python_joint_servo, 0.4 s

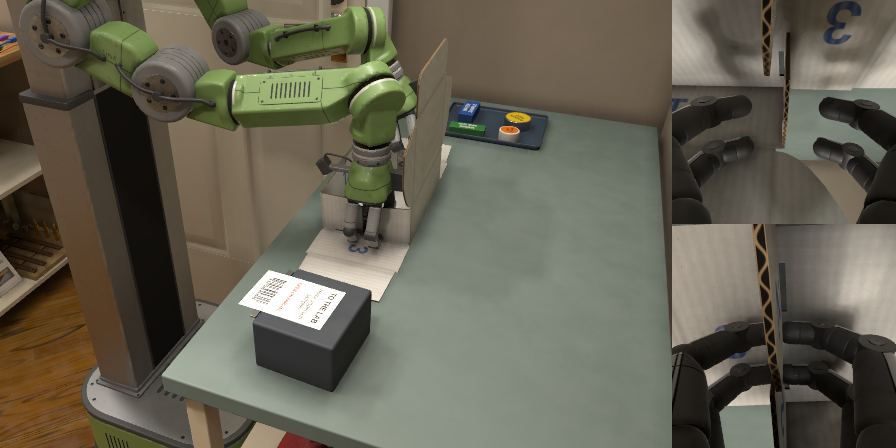R joints -11 -11 63 46 41 -119 -40, 505 -114 -1, 2 0 -100, -2 100 0, 0, tips 18 -8 129, 18 4 128, -18 4 127, -18 -12 128. L joints -15 -26 53 82 19 -93 -46, 538 110 57, 54 0 -84, -2 100 -1, 48, tips 18 32 131, 18 -31 131, -18 -32 131, -18 32 131. Torso joints 750. Base. Camera 775 -932 597, -31 77 -55, 93 38 0
right.servo_j([-0.191, -0.196, 1.092, 0.811, 0.710, -2.084, -0.692])
right.gripper.move(0.000)
right.move_thumb(0.018, -0.008, 0.129)
right.move_index(0.018, 0.004, 0.128)
right.move_middle(-0.018, 0.004, 0.127)
right.move_ring(-0.018, -0.012, 0.128)
left.servo_j([-0.270, -0.454, 0.926, 1.436, 0.333, -1.624, -0.805])
left.gripper.move(0.048)
left.move_thumb(0.018, 0.032, 0.131)
left.move_index(0.018, -0.031, 0.131)
left.move_middle(-0.018, -0.032, 0.131)
left.move_ring(-0.018, 0.032, 0.131)
torso.move(0.750)
base.move(0.000, 0.000, 0.000)

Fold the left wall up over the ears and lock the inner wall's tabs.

right.servo_j([-0.193, -0.261, 1.076, 0.890, 0.657, -2.001, -0.737])
right.move_thumb(0.018, 0.002, 0.122)
right.move_index(0.018, -0.012, 0.116)
right.move_middle(-0.018, -0.012, 0.118)
right.move_ring(-0.018, 0.006, 0.118)
left.servo_j([-0.251, -0.433, 1.012, 1.376, 0.460, -1.830, -0.733])
left.move_middle(-0.018, -0.032, 0.130)
left.move_ring(-0.018, 0.032, 0.130)
